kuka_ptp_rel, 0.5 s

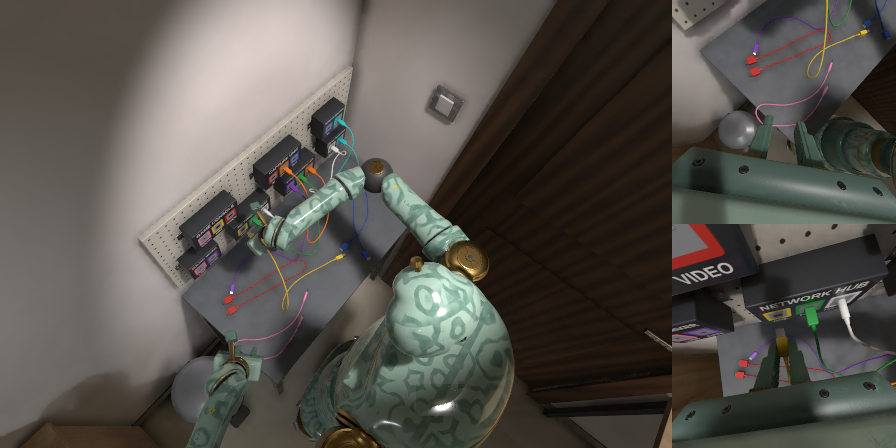R joints 94 21 -100 96 84 -90 111, 558 -69 1018, 50 -3 -87, -5 -100 0, 14. L joints 99 69 -114 135 85 -52 24, 370 188 992, 24 -44 -87, -87 -50 1, 30. Torso joints 378. Base. Camera 170 260 2103, 19 -42 -89, -80 -58 11

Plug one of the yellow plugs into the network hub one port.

R: PTP_REL {A1 -1.55, A2 -1.06, A3 0.59, A4 -5.12, A5 -1.34, A6 2.55, A7 -4.40}
R: GRIP(0.5)
L: PTP_REL {A1 0.00, A2 0.02, A3 0.00, A4 0.06, A5 -0.06, A6 -0.02, A7 0.07}
